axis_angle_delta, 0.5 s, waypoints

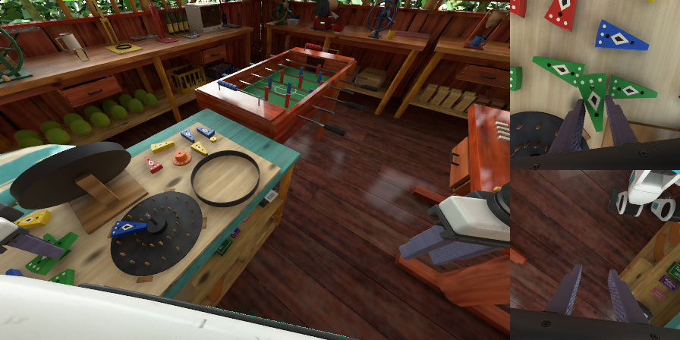R 299 -300 191, 0 0 -100, 0 100 0, 46. L 195 555 94, 0 0 -100, 18 98 0, 34. Base. Head 9 49. Camera 147 13 556, 65 11 -75, 16 -99 0

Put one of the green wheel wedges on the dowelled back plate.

left position: 5.5 -9.6 0.0; rotation: -0.02 0.00 -1.00 29.4; gripper: 0.0
base: 0.0 0.0 0.0
